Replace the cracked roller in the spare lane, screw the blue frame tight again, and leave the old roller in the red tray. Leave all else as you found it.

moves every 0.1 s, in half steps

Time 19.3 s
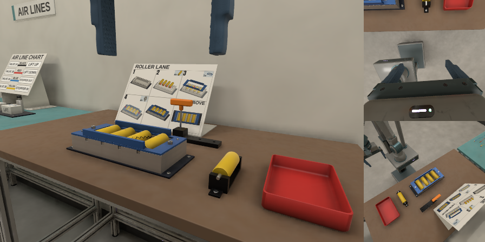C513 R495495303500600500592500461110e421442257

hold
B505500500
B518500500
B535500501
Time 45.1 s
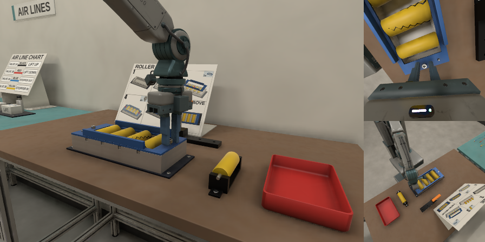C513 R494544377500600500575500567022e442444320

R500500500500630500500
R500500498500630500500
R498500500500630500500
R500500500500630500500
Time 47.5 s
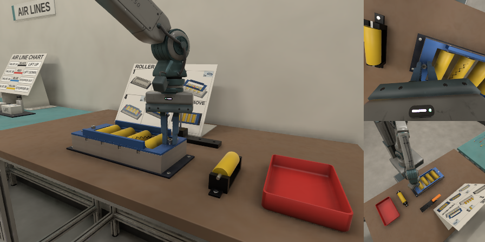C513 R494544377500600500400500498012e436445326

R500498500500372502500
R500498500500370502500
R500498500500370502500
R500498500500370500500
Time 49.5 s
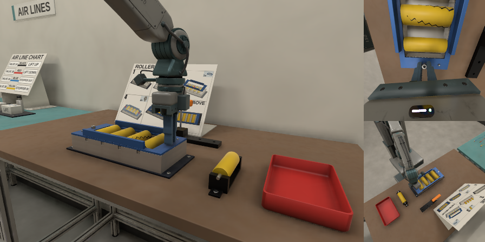C513 R494544377500600500521500598011e443444319

R502500500500370502500
R502500500500378500500
R500498500500420500500
R500496500500466500500
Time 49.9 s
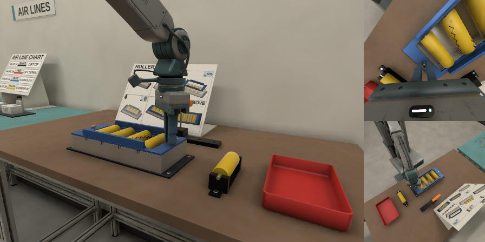C513 R494543377500600500455500589011e444444318

hold
hold
hold
R500500498500530500515
R500500498500564500500
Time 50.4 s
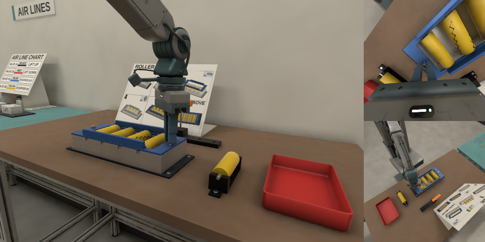C513 R494543377500600500459500591023e444444318

R500500500500592498500
R500496502500608498500
R498476502500618500500
R494454504500622500500
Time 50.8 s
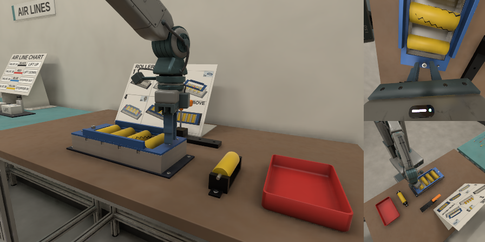C513 R494542377500600500529500596026e443444318

R477454512500620500500
R456468523500616500500
R431486535500616500500
R416496544500616500500
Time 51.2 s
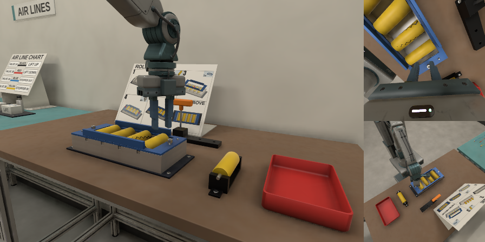C513 R486535381500600500589500545026e438443316

R406504549500618500500
R404506549500618502500
R404504549500618502500
R406504549500618502500
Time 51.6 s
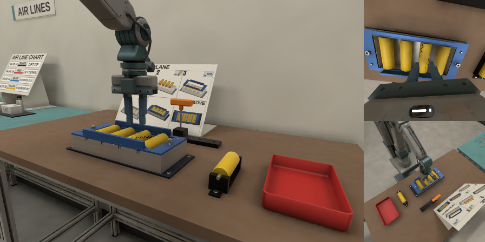C513 R468535391500600500594500467026e435443317

R406504551500616500500
R406504549500616500500
R404504549500618500500
R404506549500620500500
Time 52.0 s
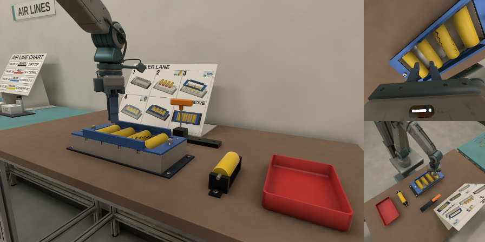C513 R449536400500600500542499409026e432443322

R408506549502616500500
R423504540502596500500
R443502530502572500500
R471500516500540502500
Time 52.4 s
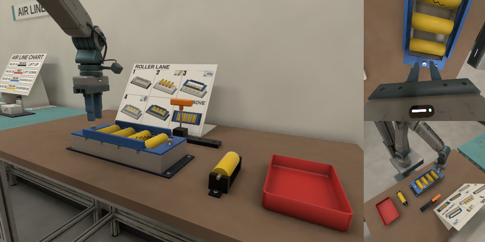C513 R433537408501600500476500403026e428445328

R490500505
hold
hold
R500502500500504500500
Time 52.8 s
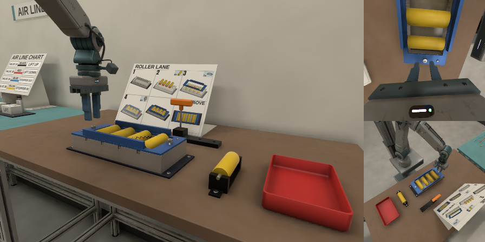C513 R432537409500600500470500405026e428445329

R502506498500532498500
R502512498500564498500
R500516498500586500500
R500522498500590500500
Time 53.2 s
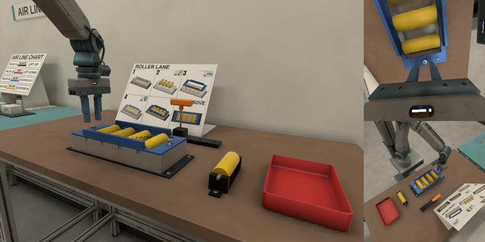C513 R432539409500600500438500422026e427445329

R500526498500576500500e485502509
R500526498500556500500
R500518498500530500500
hold
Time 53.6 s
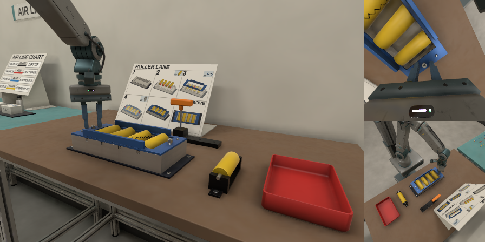C513 R432544409500600500412500453026e425446331

hold
hold
hold
R500500500500500500473
R500500502500496500500
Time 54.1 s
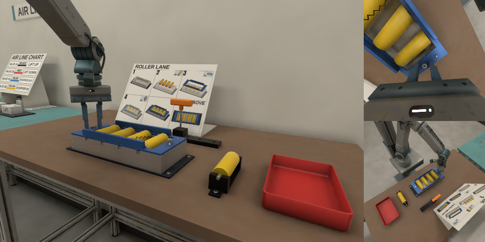C513 R432544409500600500411500454018e425446331

R500500502500480500500
R500500502502456500500
R500500502502422500500
R500500502500394500500
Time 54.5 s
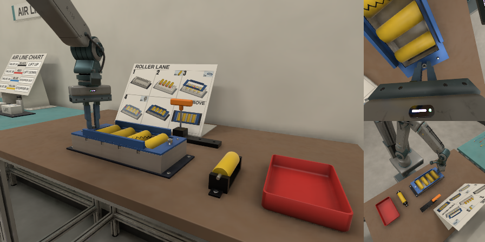C513 R432544409500600500428500431011e425446331

R500500502500378500500
R500500502500374500500
R500500502500374502500
R500500500500374502500
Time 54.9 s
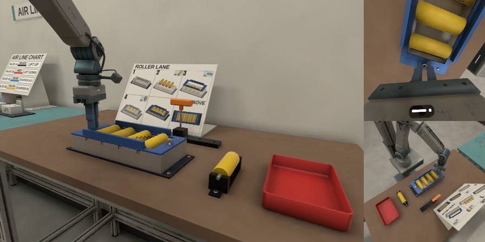C513 R432544409500600500504500400011e428446331

R498500500500374500500
R498500500500374500500
R498500500500374500500
R498500500500374502500
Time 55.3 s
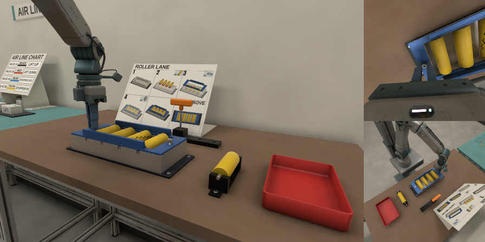C513 R432544409500600500579500439011e430446331

R500500500500374502500
R500500500500374502500
R500500500500374500500
R500500500500374500500
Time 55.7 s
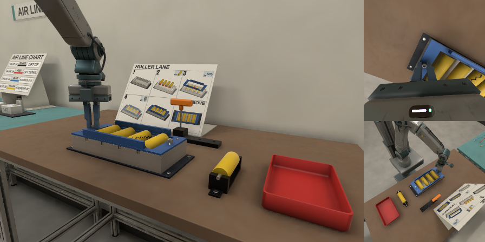C513 R432544409500600500598500521011e432446331

R500500500500374500500
R500500500500374500500
R500500500500374502500
R500500500500374502500
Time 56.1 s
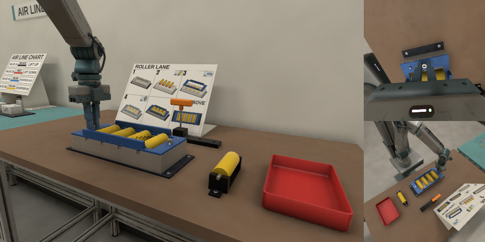C513 R432544409500600500548500588011e435446331

R500500500500374500500
R500500500502374500500
R500500500502376500500
R500500500500376502500
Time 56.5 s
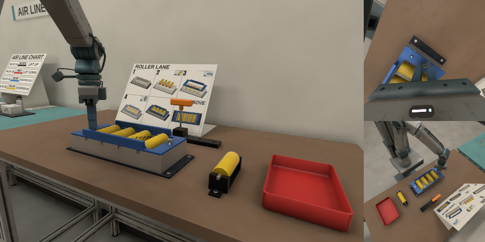C513 R432544409500600500464500593011e438446331

R500500500500374500500
R500500502502382500500
R500500502502422500500
hold
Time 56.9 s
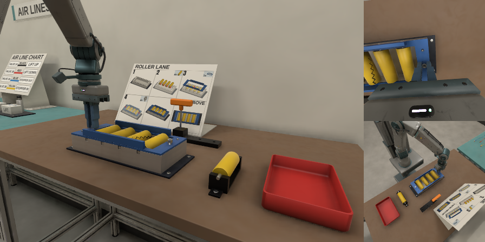C513 R432544408501600500410501543011e440447331

R500500502500494502500
hold
hold
hold
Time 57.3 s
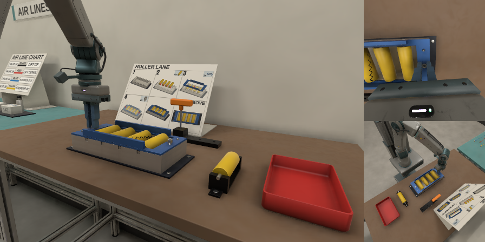C513 R432544409500600499409500541011e441447331

R500500502500550500514
R500500502500600498512
R500500500500630498500
R500500498500632500500
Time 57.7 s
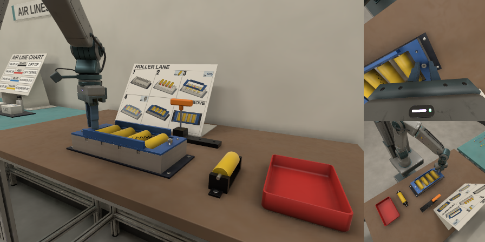C513 R432544409500600500442501582023e438447331

R500500498500630500500
R500500500500630500500
R500500500500630500500
R500500500500630500500
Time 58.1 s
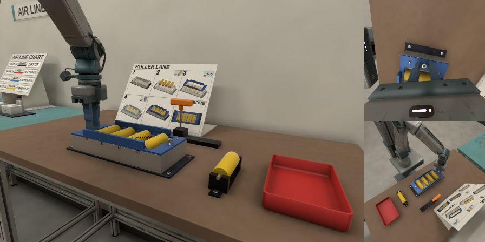C513 R432544409500600500528500596023e435446330

R500500500498630500500
R500500500498630500500
R502500500498630500500
R500500500500630500500
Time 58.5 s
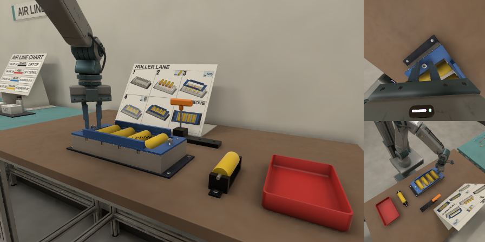C513 R432544409500600500593500538023e433446331

R500500500500630500500
R500500500500630498500
R500500500500630500500
R500500500500630500500
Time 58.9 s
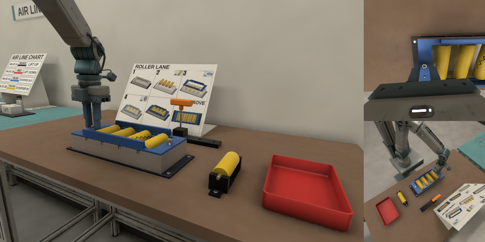C513 R432544409500600500587500451023e430446331

R500500500500630500500
R500500500500630500500
R500500500500630500500
R500500500500630500500
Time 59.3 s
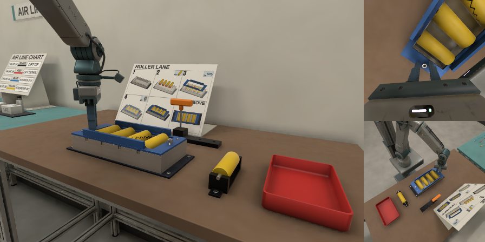C513 R432544409500600500517500401023e428446331

R500500500500630500500
R500500500500630500500
R500500500500630500500
R500500500500622500500
